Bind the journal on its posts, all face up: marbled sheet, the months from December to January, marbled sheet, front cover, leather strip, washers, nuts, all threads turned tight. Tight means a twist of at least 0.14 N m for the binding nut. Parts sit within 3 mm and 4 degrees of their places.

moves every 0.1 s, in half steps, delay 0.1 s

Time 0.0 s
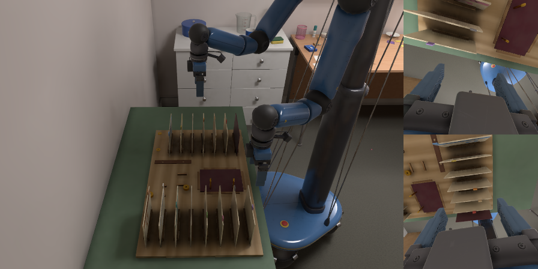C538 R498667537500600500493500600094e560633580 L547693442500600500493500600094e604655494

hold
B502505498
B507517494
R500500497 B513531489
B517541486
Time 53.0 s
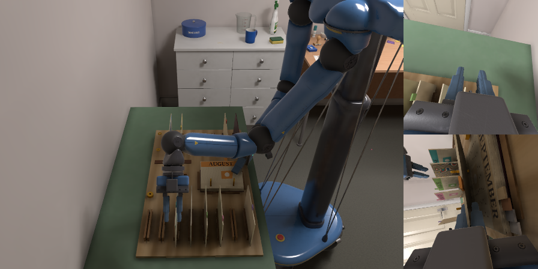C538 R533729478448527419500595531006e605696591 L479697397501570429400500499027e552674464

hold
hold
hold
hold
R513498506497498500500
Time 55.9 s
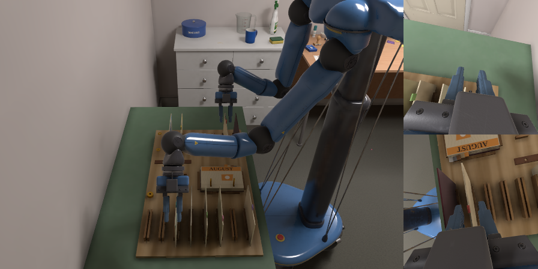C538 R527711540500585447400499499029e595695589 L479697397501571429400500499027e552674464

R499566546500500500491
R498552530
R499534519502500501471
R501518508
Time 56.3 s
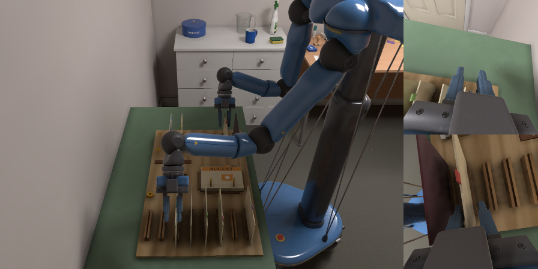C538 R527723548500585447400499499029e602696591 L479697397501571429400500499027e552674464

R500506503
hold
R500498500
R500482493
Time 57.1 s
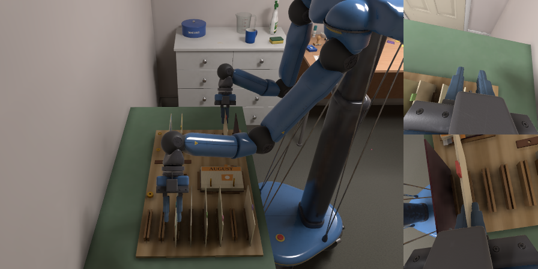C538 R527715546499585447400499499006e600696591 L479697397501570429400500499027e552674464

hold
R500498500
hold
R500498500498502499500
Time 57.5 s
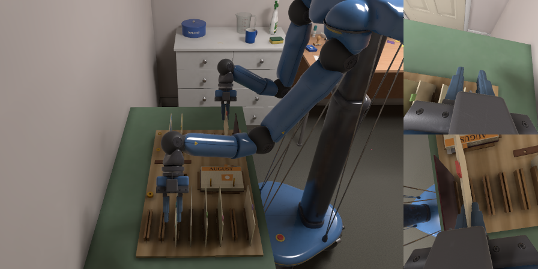C538 R527710544500585447400499499006e597696590 L479697397501571429400500499027e552674464

R499494484495508497500
R499488463490516493500
R498486427479534485500
R497486397469550478500
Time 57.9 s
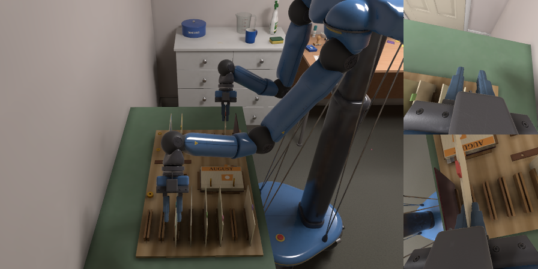C538 R526708538498582443400504509006e597696590 L479697397501571429400500499027e552674464

R500484380465556473500
R502480376463558466500
R506480377462558461500
R511482378460558459500
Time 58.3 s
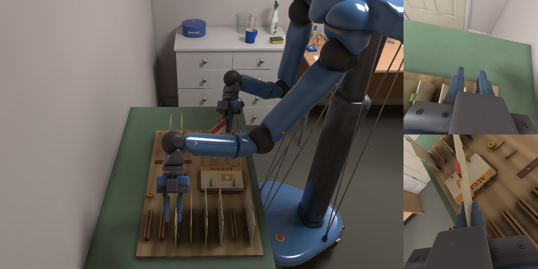C538 R526705512487567427417533545006e600696589 L479697397501571429400500499027e552674464

R518484378459558458500
R523488381459554461500
R526500394458550463500
R526514408458550463500
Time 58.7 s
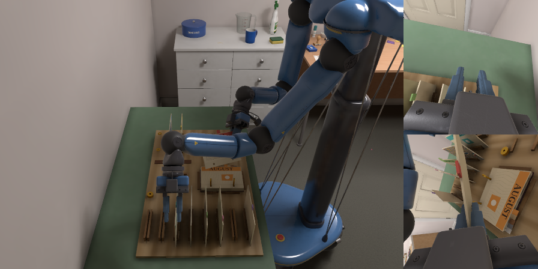C538 R530702485471549418455569557006e601696588 L479697397501571429400500499027e552674464

R518534444457544467500
R510550483458540473500
R504556505462534478500
R504548512473524486500
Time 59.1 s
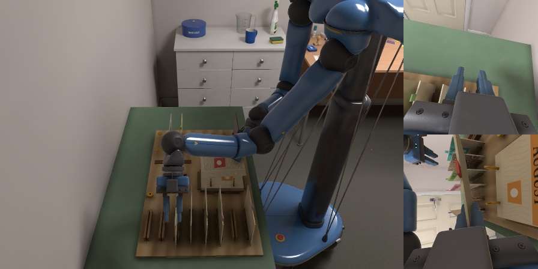C538 R533711475454532417491591540006e604696590 L479698397501571429400500499027e552674464

R502536511484514491500
R501518506
R500504500498502499500
hold
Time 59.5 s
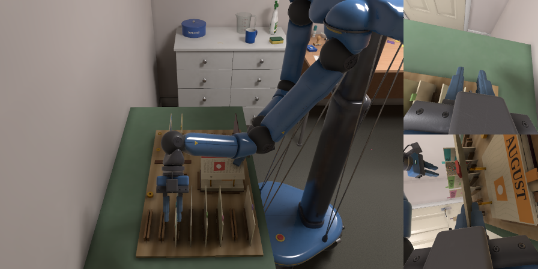C538 R534717477448526419500595531006e606696593 L479697397501571429400500499027e552674464

hold
R502500501
R502502501
R502508501
R500512500
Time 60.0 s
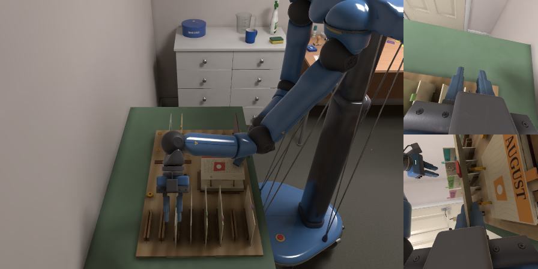C538 R534718477448526419500595531006e606696593 L479697397501571429400500499027e552674464

R500514500
R500516500
R500524500
R500530500
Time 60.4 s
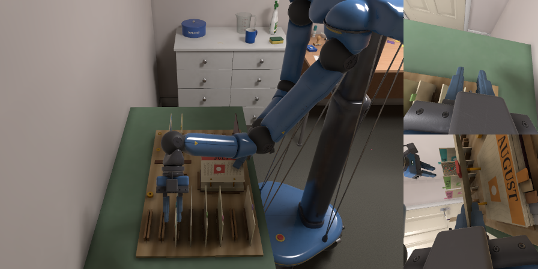C538 R534722477448526419500595531006e606696592 L479697397501571429400500499027e552674464

R500532500
R500530500
R500518500
R502506501
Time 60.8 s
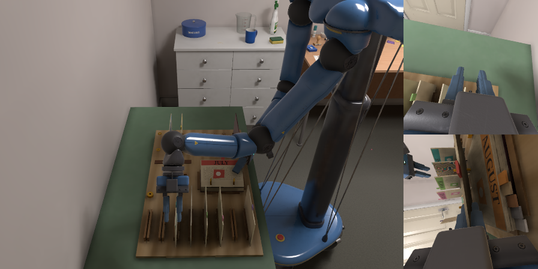C538 R533728477448526419500595531006e605696591 L479697397501571429400500499027e552674464

hold
hold
R500500500500500500510 L500504517
R500500500500500500509 L499512539
L499524560
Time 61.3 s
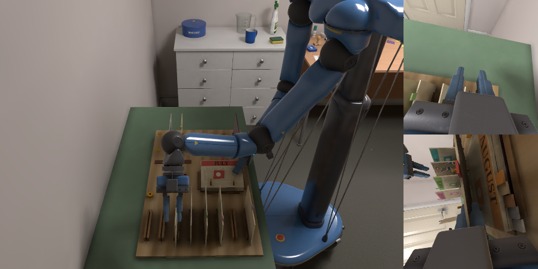C538 R534729477448526419500595531006e605696591 L479698398501571429400500499027e552675465

L499532578
L500540583
R503500502 L499548580
R514500505500496500500 L500556576
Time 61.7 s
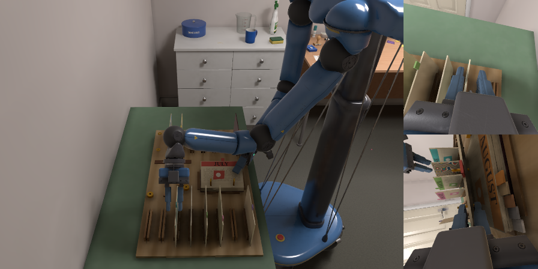C538 R533729477448526419500595531015e605696591 L478705414500570429400499499027e555678473

R526498511500492500500 L499558570
R539498521500486500500 L500558559502500501500
R549500525500484500500 L499552546502500501491
R547498521499486502500 L501538530
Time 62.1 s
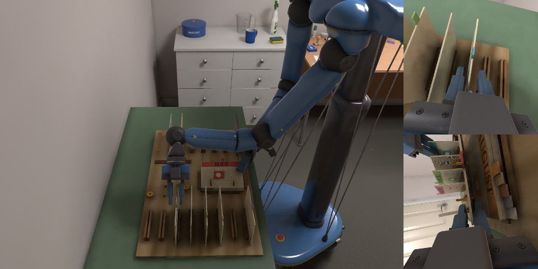C538 R539729480453527416498595531015e608696596 L478718429501570429400499499027e557681479

R534498514499488502500 L500524517
R517500507 L500512507
R504498501
hold
